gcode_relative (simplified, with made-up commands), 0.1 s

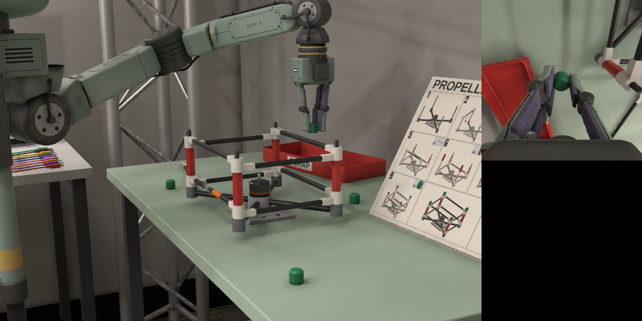R 763 -267 152, -1 0 -100, -97 23 1, 20. Base. Camera -239 -1395 389, 57 80 -21, 81 -58 -3

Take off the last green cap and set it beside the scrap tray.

G91 G1 X1.9 Y-0.7 Z-17.1 A0.0 B0.0 C0.0 S0.0
